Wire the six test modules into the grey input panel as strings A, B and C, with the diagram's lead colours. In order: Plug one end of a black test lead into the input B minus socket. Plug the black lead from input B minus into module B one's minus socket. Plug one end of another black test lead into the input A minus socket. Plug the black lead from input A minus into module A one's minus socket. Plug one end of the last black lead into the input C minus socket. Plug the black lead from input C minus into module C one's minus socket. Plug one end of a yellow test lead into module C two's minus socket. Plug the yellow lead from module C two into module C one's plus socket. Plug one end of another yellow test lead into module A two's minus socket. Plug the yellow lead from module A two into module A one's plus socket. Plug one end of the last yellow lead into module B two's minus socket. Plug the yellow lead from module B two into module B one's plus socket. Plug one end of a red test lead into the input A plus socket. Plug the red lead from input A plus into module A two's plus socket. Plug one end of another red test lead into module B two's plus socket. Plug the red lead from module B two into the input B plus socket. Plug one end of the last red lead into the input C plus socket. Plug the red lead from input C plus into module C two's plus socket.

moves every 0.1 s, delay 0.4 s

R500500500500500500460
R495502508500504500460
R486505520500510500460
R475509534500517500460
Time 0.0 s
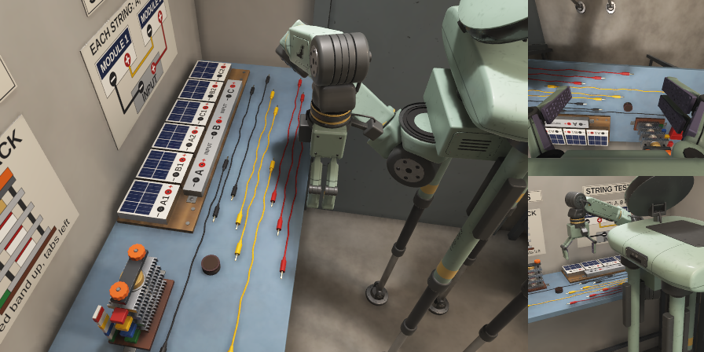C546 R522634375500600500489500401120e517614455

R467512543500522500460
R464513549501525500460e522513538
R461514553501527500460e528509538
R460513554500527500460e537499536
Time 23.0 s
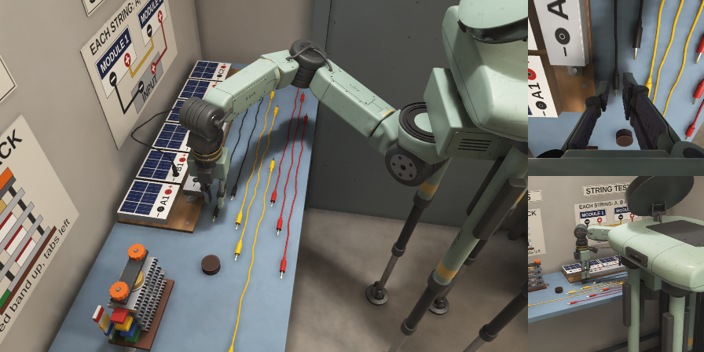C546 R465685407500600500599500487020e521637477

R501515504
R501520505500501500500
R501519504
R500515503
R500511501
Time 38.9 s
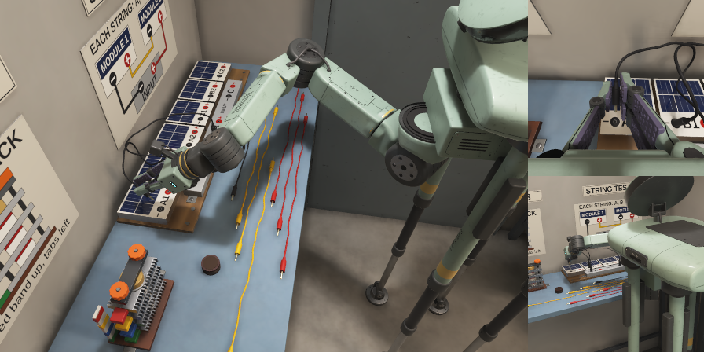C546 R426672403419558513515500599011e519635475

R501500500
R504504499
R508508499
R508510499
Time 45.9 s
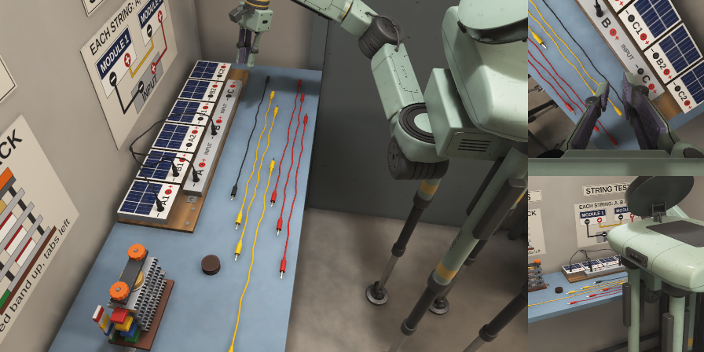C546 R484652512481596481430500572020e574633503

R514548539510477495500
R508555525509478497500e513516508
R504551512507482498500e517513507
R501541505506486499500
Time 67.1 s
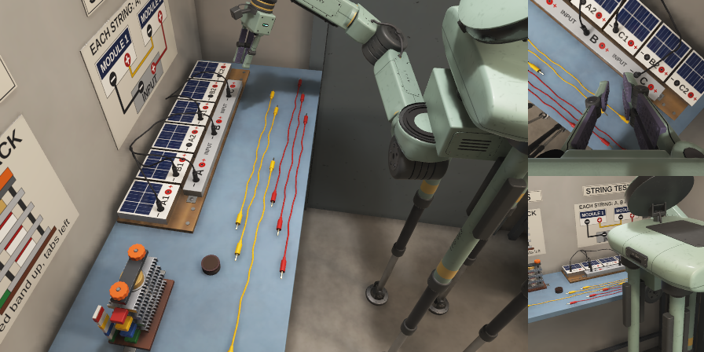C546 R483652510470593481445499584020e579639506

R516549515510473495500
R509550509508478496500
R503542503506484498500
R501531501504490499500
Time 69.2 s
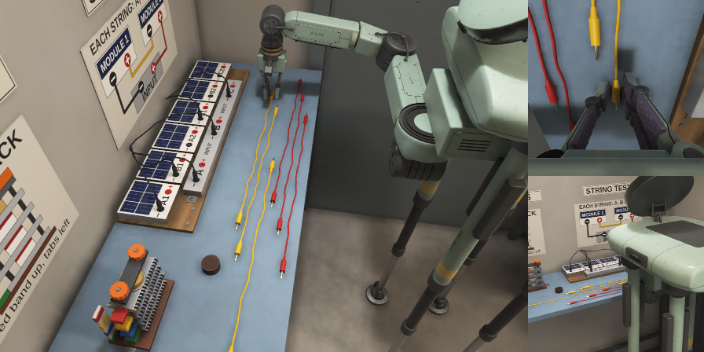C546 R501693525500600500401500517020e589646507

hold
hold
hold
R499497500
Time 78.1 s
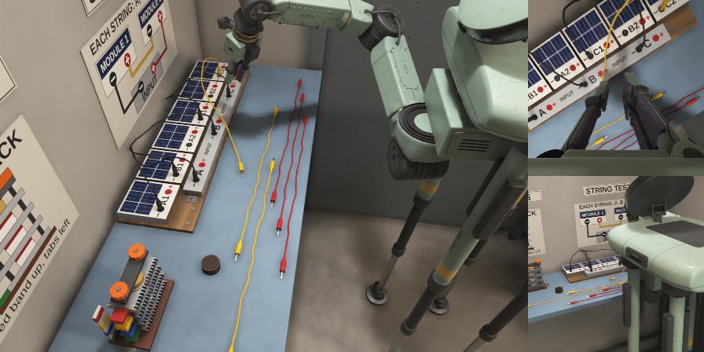C546 R474652485475594524570500572020e570623499

R503548460489521495500
R502553476490518496500
R501549488492514498500
R501540495494511499500e498521510
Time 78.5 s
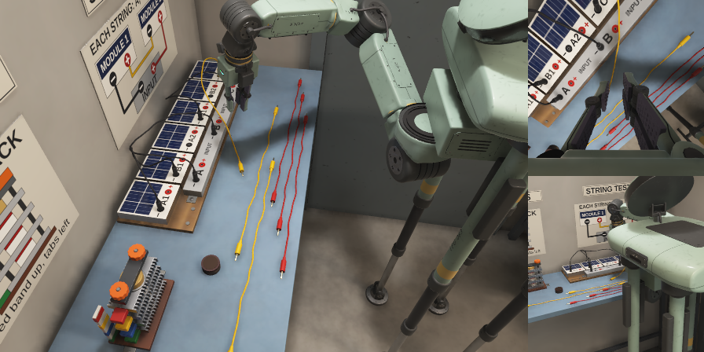C546 R477656458491598515586500551020e559618493

R500530498496508500500
R500519500498504500500
R500509500
hold
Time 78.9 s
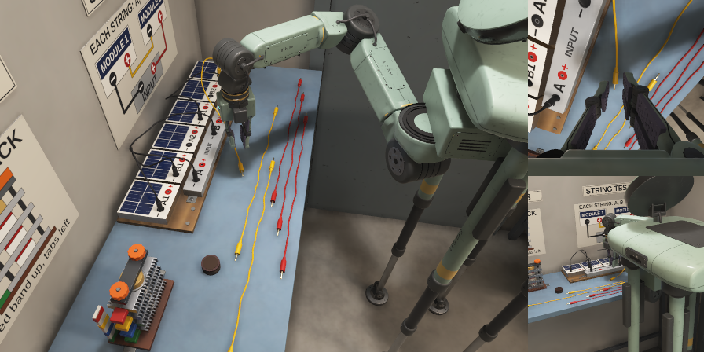C546 R479676446499600504596500527020e554624494

hold
hold
R500506503
R499514505
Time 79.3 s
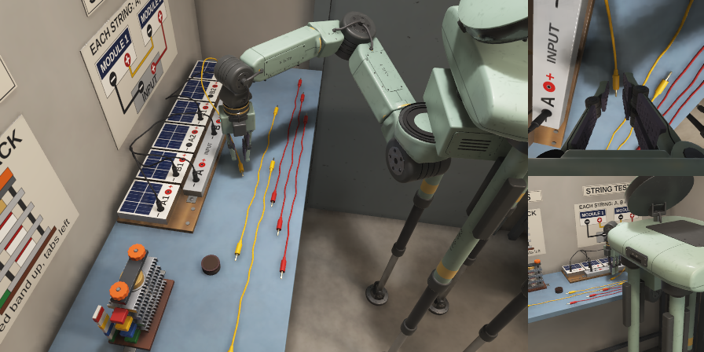C546 R479685446500600500598500520020e553628496

R499519505
R499519503500499500500
R500515502
R500510501
R500505501
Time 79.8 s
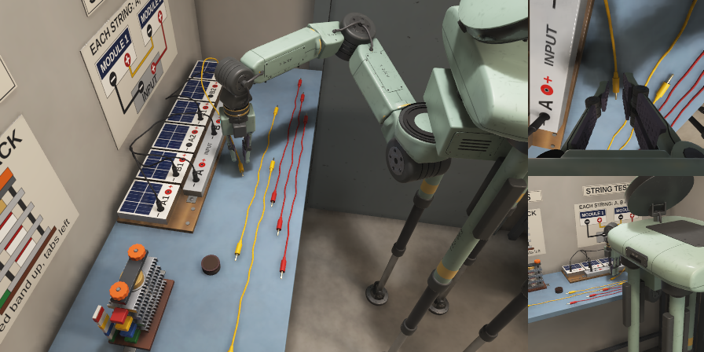C546 R478688447500600500598500520020e554629497

R500502500500500500488
hold
hold
hold
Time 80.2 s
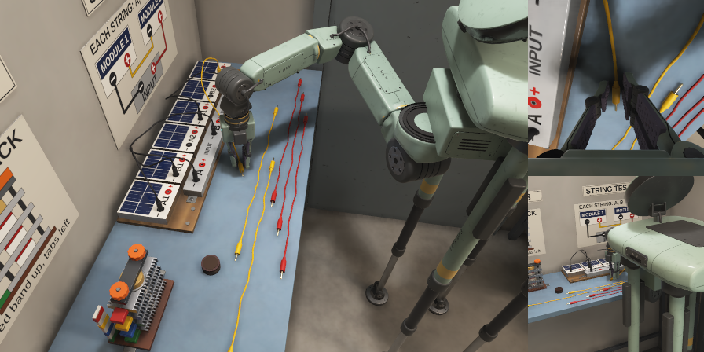C546 R478694447500600500598500521020e553632498

R500497501500499500500
R498484503502496500500
R496468507504492501500
R493451510507487502500
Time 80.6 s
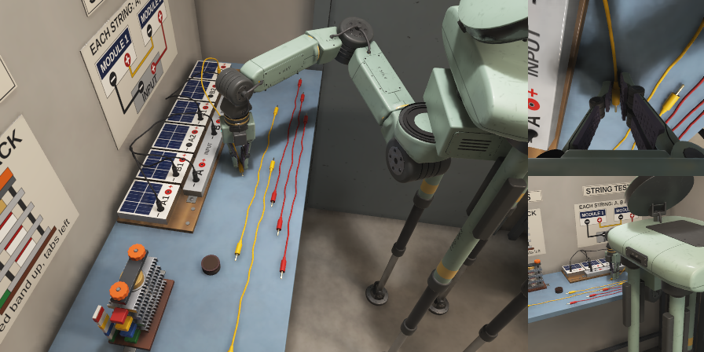C546 R478694447500600500598500521012e553632498

R492443515509484503500
R487438523512480505500
R482444531514478507500e504485493
R476454540516475510500e502504503
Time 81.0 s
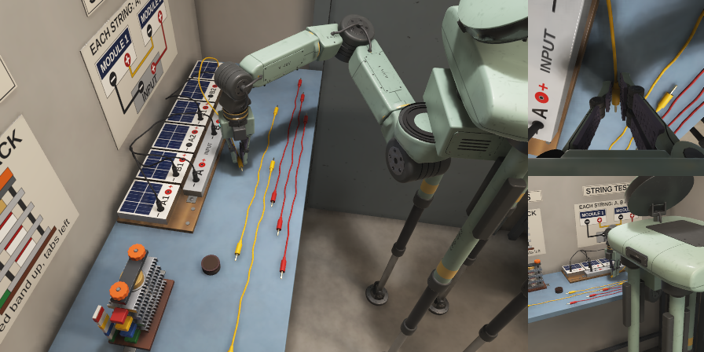C546 R477688449499600503596500527011e553629497

R471465548518474512500e506511508
R467479554518474515500
R466489555517474517500
R465498557515474520500
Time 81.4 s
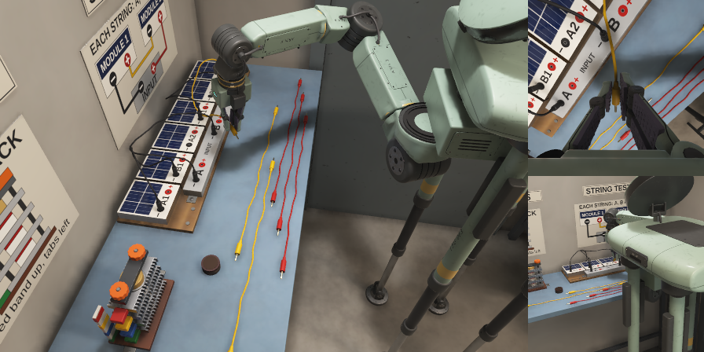C546 R471662459487597518584501555011e555621493

R466506556513475521500
R469518551511476521500
R472528546509476521500
R480536532506481518500
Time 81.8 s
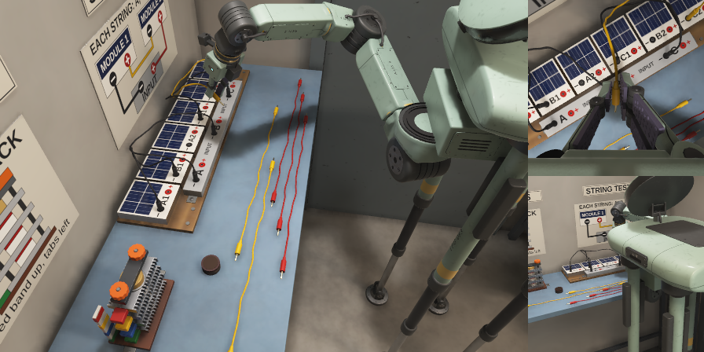C546 R459654477463588529562500579011e560626497

R487540520504486514500
R493534508502491509500
R497526503501494505500
R499515501
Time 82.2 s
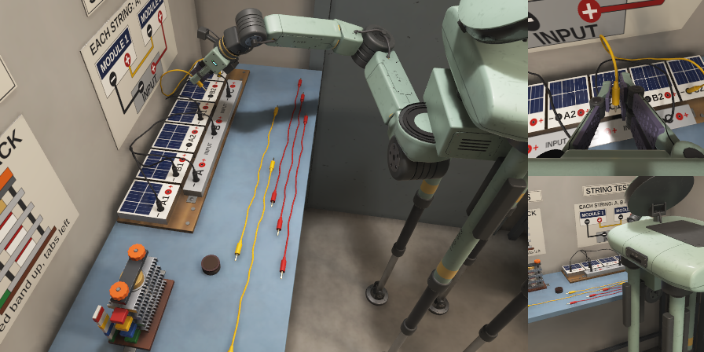C546 R446660498431569523532500595011e572644506

hold
R500501499
hold
R501501500
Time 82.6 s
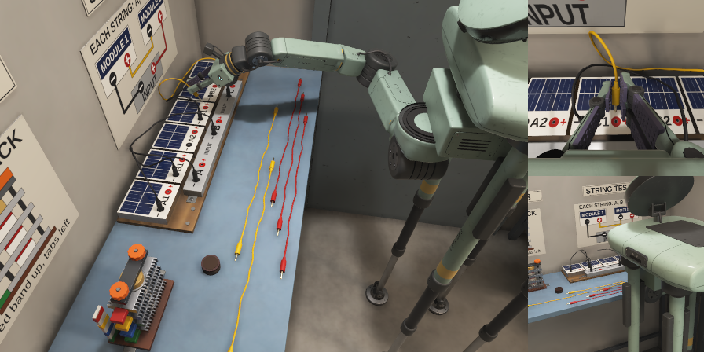C546 R442673503420558514517500598011e578661508

R504504499
R508508498
R507509499
R505508500
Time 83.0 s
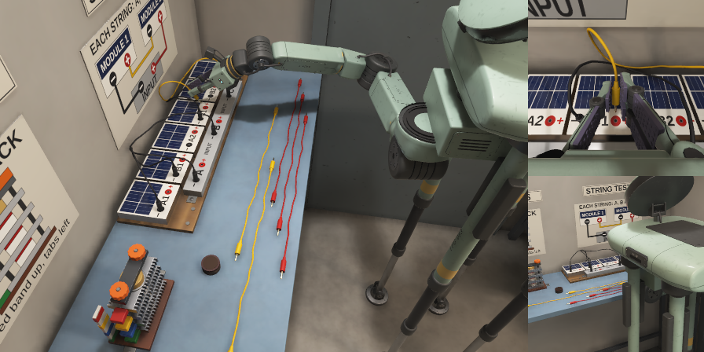C546 R443675503419557514517500599011e578663508

R502507499
R501506499
R500505500
R500505501
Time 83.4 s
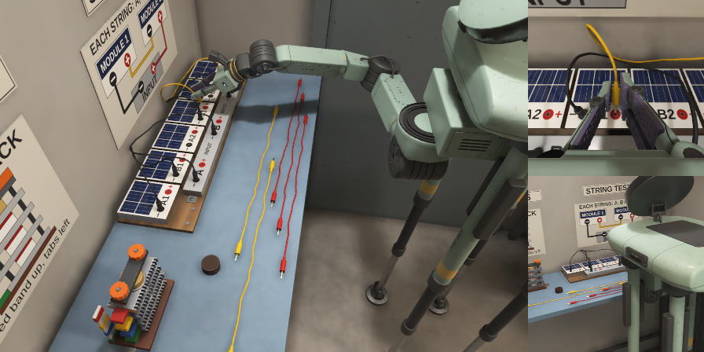C546 R445677503419557514517500599011e581665509

R501503500500500498500
R502502500499500496500
R504501499499500494500
R506500499499500493500
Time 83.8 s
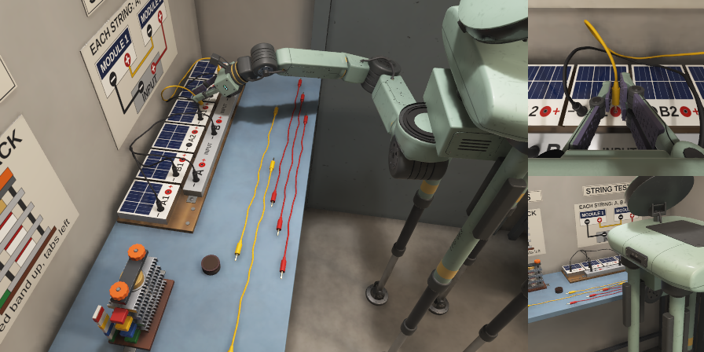C546 R445680503419557514517500599011e582666508

R506501499499500493500
R505501499498500493490
R506501499498500493500
R506502499499500493500
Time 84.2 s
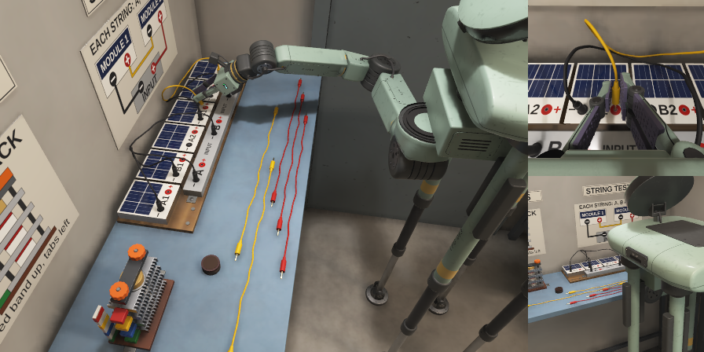C546 R446679503422561513516500599012e581664509

R505502499499500493500
R504503499499501494500
R503502500
R502502500
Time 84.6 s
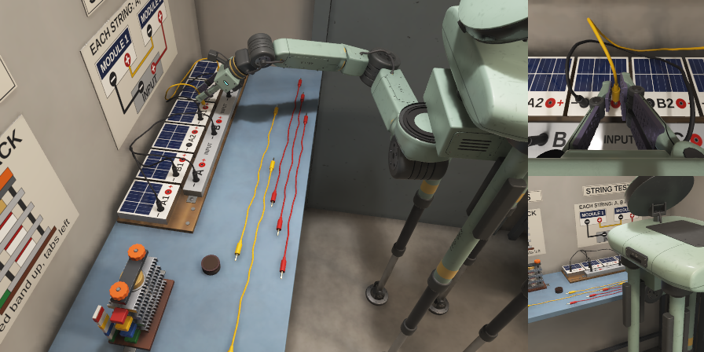C546 R448678502427567512516500599012e580660508

hold
hold
R501505500
R501510500
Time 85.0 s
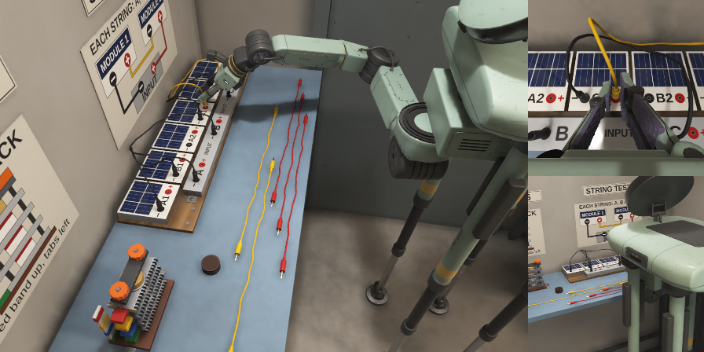C546 R450679502431571512517500599011e579657508

R500514500
R500514500
R500516500
R499514501
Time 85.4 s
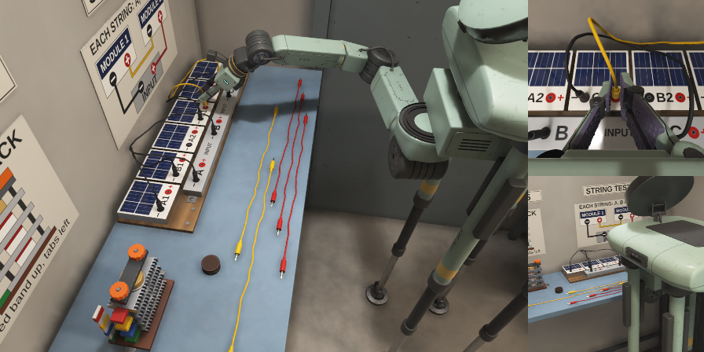C546 R450679502431571512517500599011e579657508

R499514501
R499513501
R499509501
R499505501
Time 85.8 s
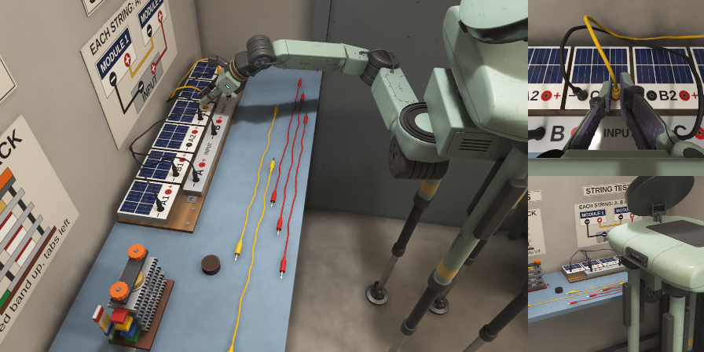C546 R450682502430570512517500599011e580659508

R499502501
R499500501
hold
hold
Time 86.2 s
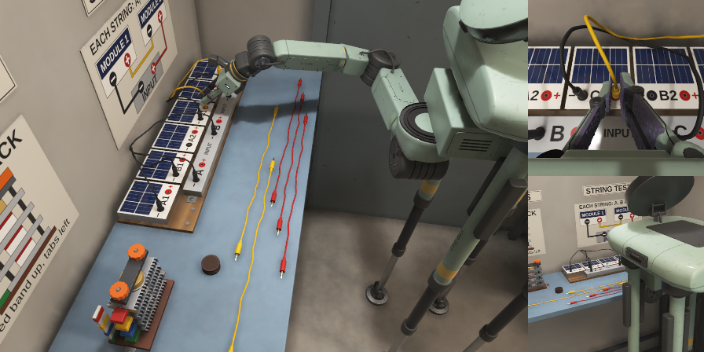C546 R450682502430571512517500599011e580659508

R500499501500500500510
R500499501500500500509
hold
R500500500
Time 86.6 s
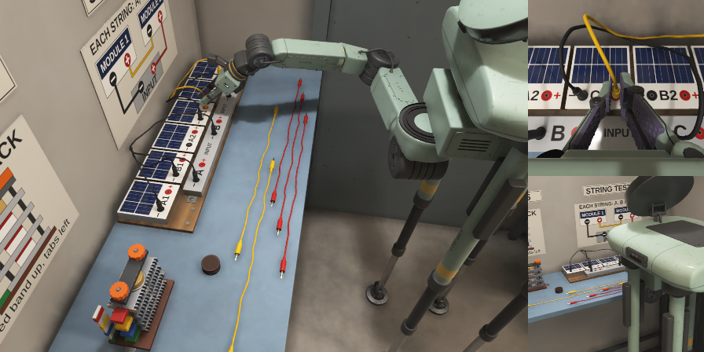C546 R450682502431572512517500599011e579659508

hold
hold
R502493499500499499500
R507479498500498498500
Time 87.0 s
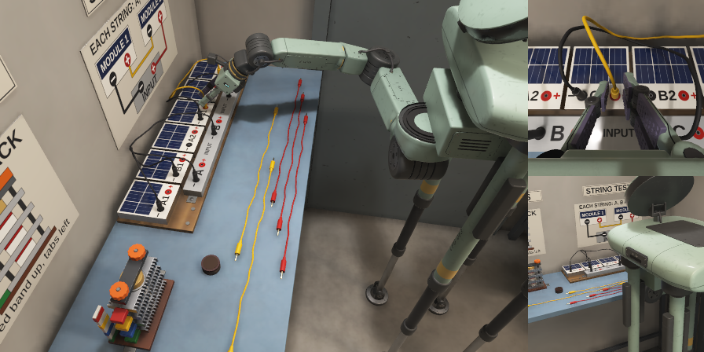C546 R450682502431572512517500599021e579658508

R515463498500495496500
R524452497499490494500
R533453498499484491500
R541458499500478487500
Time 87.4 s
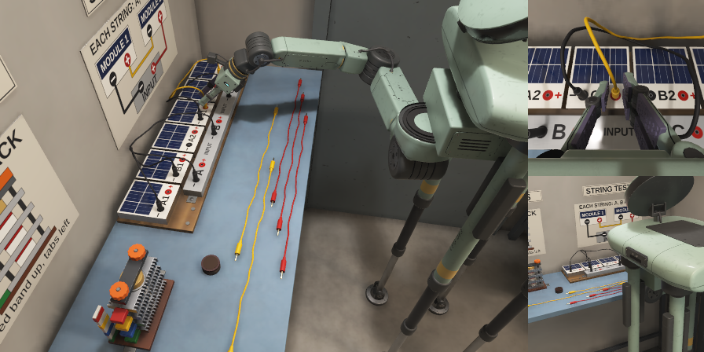C546 R450680502432572511516500599020e579658508

R544469499501473485500
R544482500502471484500
R542493502503470484500
R541501503505470485500
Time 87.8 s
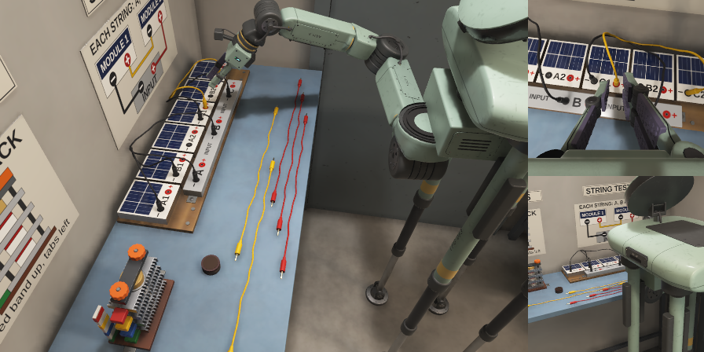C546 R464660501441580498495499600020e583646507

R539507504507470486500e503488497
R538512504508470487500e507483496
R535516504509470487500e510478494
R532522504510470489500e510486496
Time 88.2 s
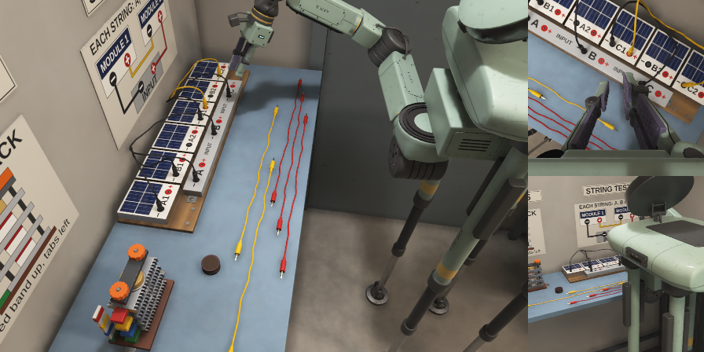C546 R479655502460590483460499592020e583643507

R528529504511470490500e512490496
R523535504510471492500e512497498
R518538503510473494500e511503500
R512539502508476496500e508512503
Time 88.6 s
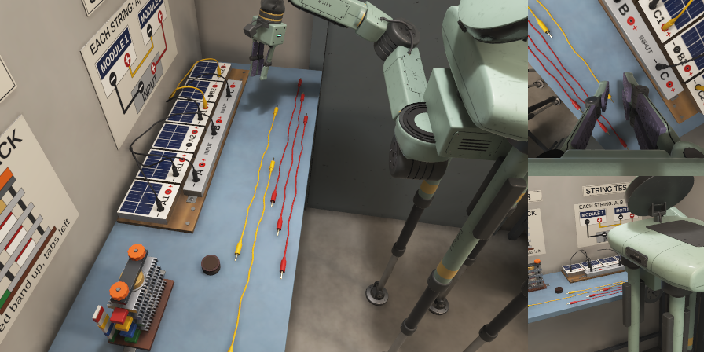C546 R494660504484597483426499567020e586637505

R507535501507482498500e506513503
R503529501505487499500
R502519500503492499500
R500508500
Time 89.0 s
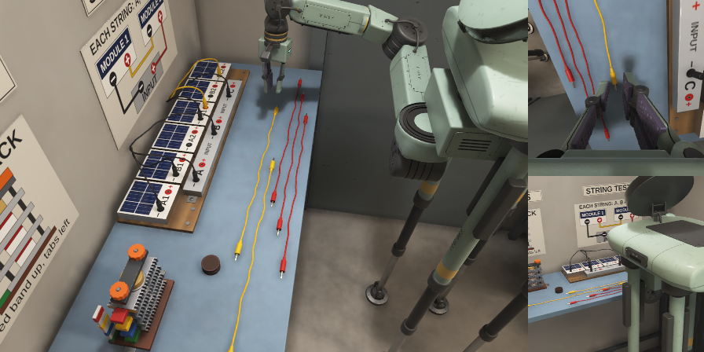C546 R503674505498600494406500533020e591635504

hold
hold
hold
R500507498
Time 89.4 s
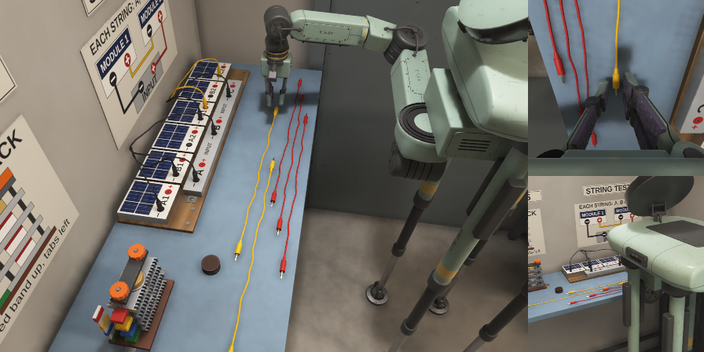C546 R504685506500600500401500517020e593640506

R499515496
R499519495
R499518496
R500515498
R500511499500501500500
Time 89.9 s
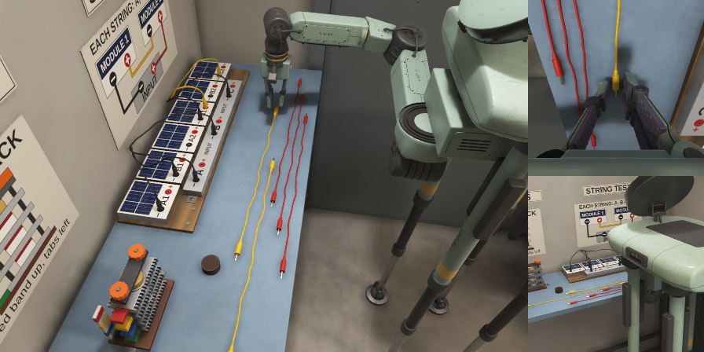C546 R504687505500600500401500517020e593640506

R500506499
R500501499500500500488
R500500500
hold
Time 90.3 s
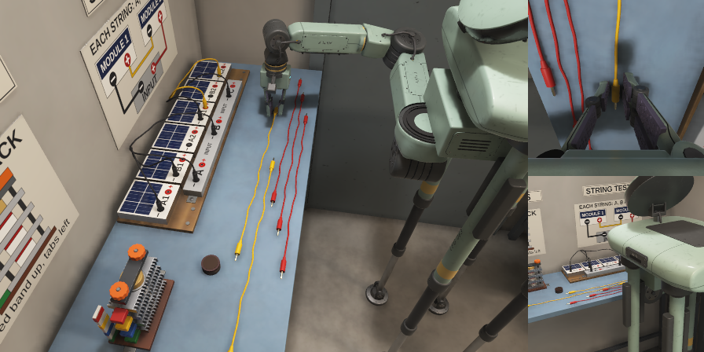C546 R504694504500600500401500517020e593644506

hold
hold
hold
R499497500500501501500
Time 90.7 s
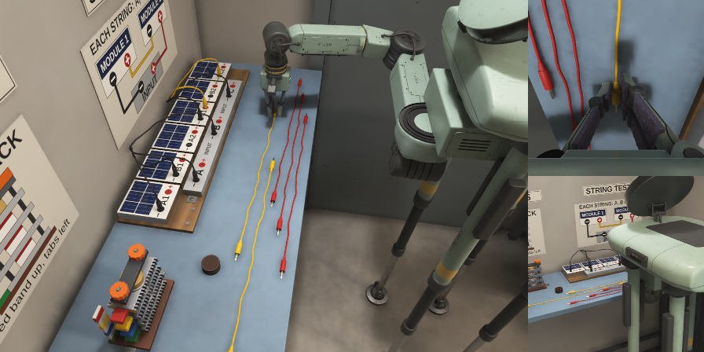C546 R504694504500600500402500518012e593644507

R497484498498505501500
R494469496496511501500
R490453494493516502500
R486442491491521503500
R479439486490525505500
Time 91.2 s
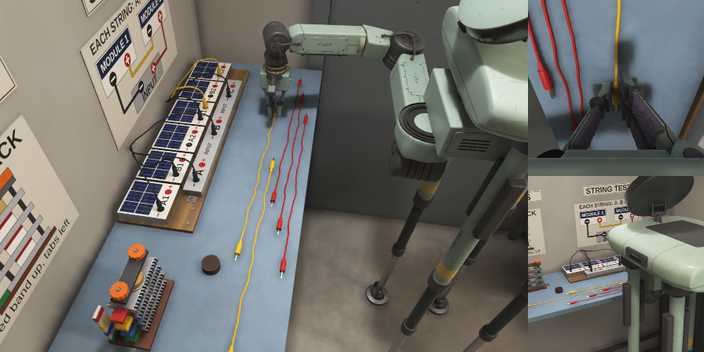C546 R503694504500600500402500518011e593644507

R471442481488528507500
R461453476487529510500
R454465472487529512500
R448480468488528514500
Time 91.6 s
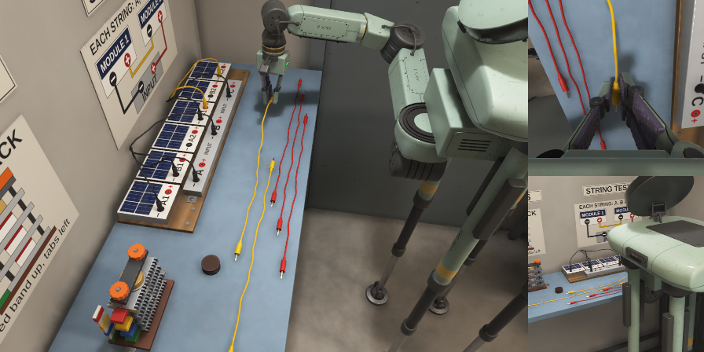C546 R500677501497600492407500538011e590637505

R443488465488528516500
R440495464490528518500e491497499
R440499465491528519500
R441503465494528519500e486500499
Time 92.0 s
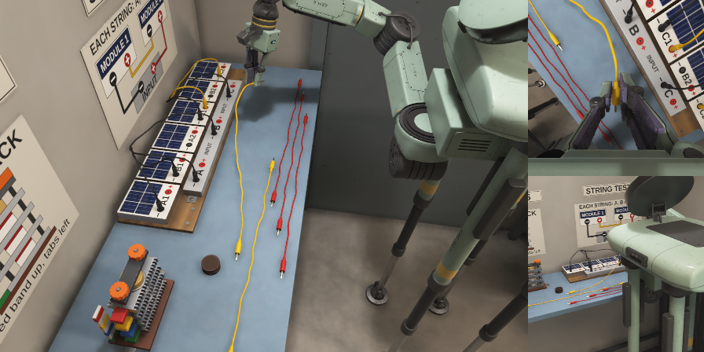C546 R486657492479596480429500571011e583630503

R442508466495527520500e479503499
R445518469497527520500e474506499
R454528473499526520500e472506498
R467537479500521517500e472520502
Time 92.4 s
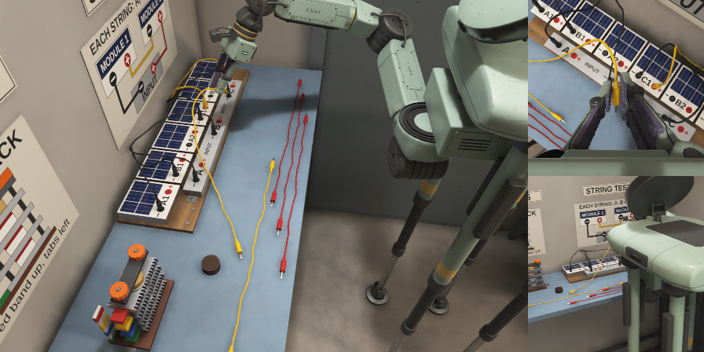C546 R459654475447583481467500594011e576628502

R480538486501515512500e476528504
R490534494501510508500e484525504
R496525497501506505500e492517503
R500513499
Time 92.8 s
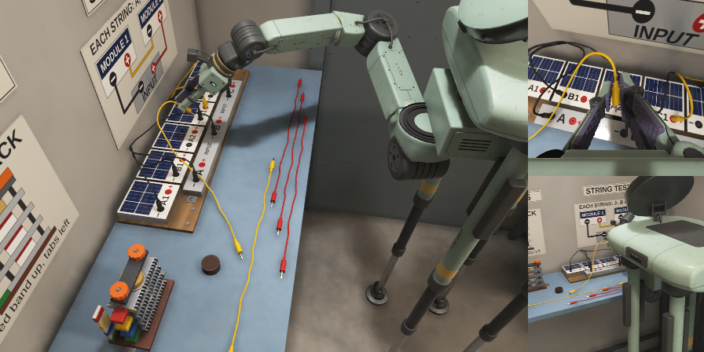C546 R441660465427568500500500600011e568630501

R501506499
hold
hold
hold
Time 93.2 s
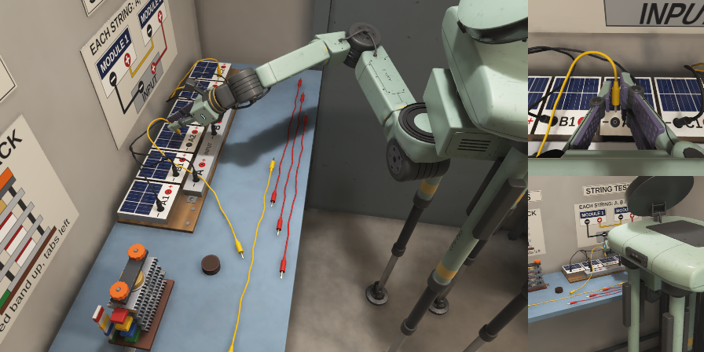C546 R435673461419558513516500599011e560639502

hold
R504504500
R508508499
R508510499
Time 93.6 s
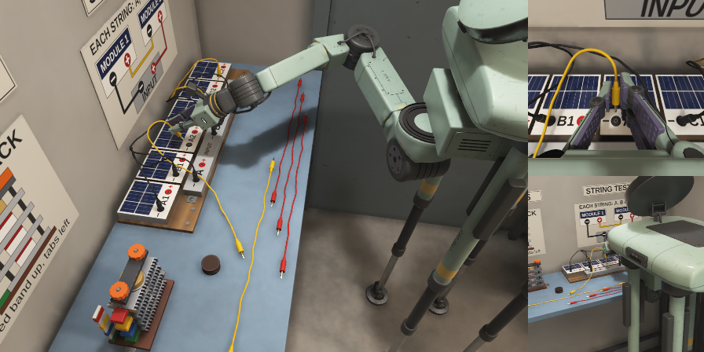C546 R435675461419557514517500599011e560640502

R505509499
R502508500
R501506500
R500505500
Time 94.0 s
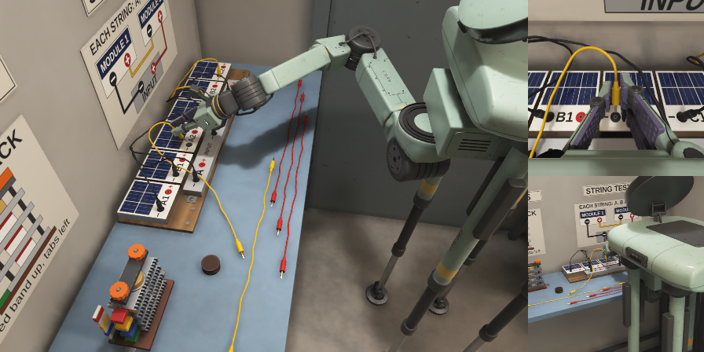C546 R437677460419557514517500599011e561641503

R500505500
R501503500500500498500
R503502499500500496500
R504501499499500494500
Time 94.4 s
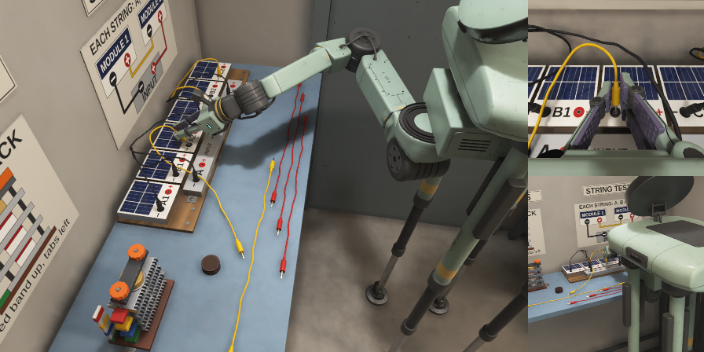C546 R438680460419557514517500599011e562643504

R505500499499500494500
R505500499499500493500
R506500499499500493490
R507500499498500493500
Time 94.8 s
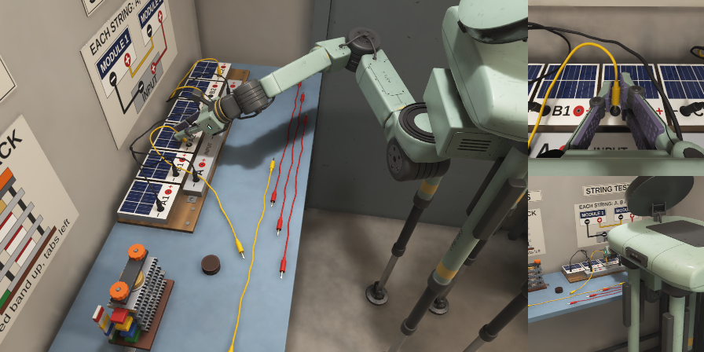C546 R439680460421560513517500599012e561641503

R506501499498500493500
R505501499499500494500
R504502499499500495500
hold
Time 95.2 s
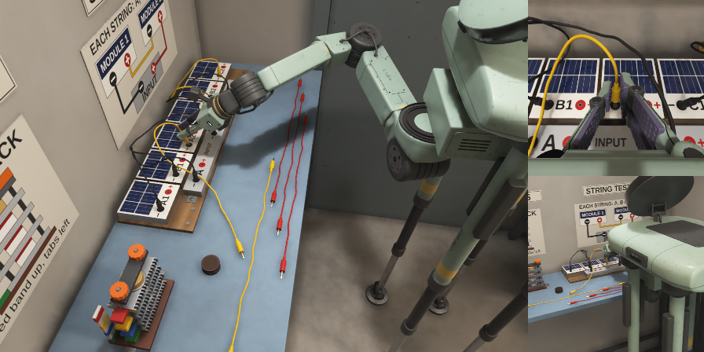C546 R440679460426566513517500599011e561638502

R502501499500500498500
hold
hold
R501505500
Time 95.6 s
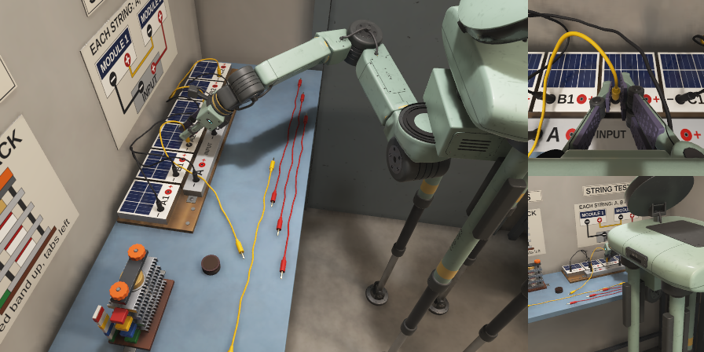C546 R442679460431571511517500599011e561636502

R501510500
R501514500
R501516500e499504501
R501516500e498503500
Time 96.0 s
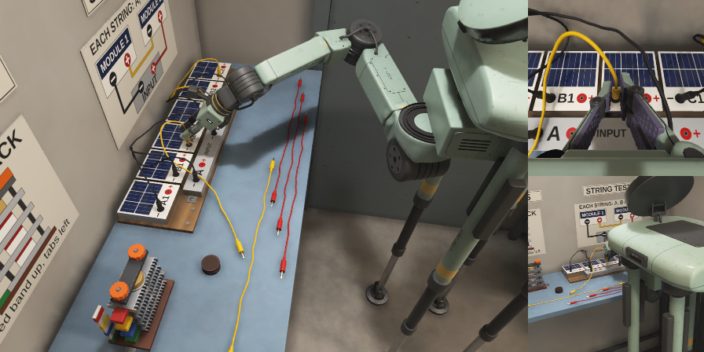C546 R442679460431571512517500599011e560636501

R500517501e498503500
hold
hold
R500509501
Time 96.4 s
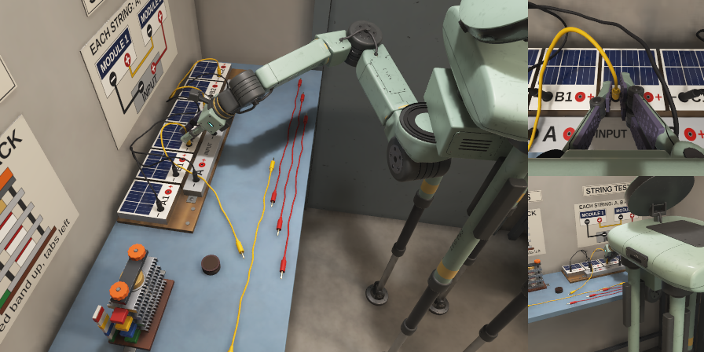C546 R442681459430570512516500599011e560637502

R500505501
R500502501
R500500501
hold
hold
